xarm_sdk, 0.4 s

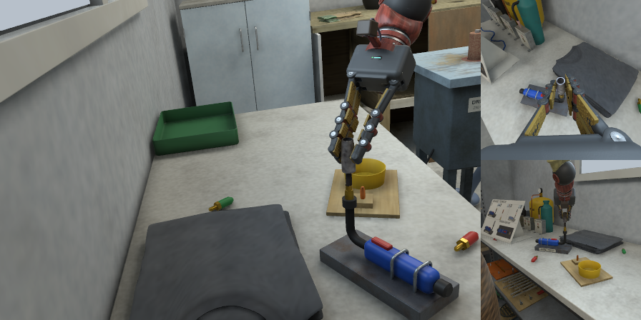R 681 -69 983, 69 29 -66, 40 -92 0, 20. Camera 1091 444 1264, -37 -84 -40, -89 45 -12
arm.set_servo_cartesian([680.9, -69.3, 983.2, 179.7, -48.6, 23.5])
arm.set_gripper_position(126)

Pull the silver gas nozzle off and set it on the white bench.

arm.set_servo_cartesian([681.0, -68.7, 997.0, 179.7, -48.6, 23.6])
arm.set_gripper_position(0)
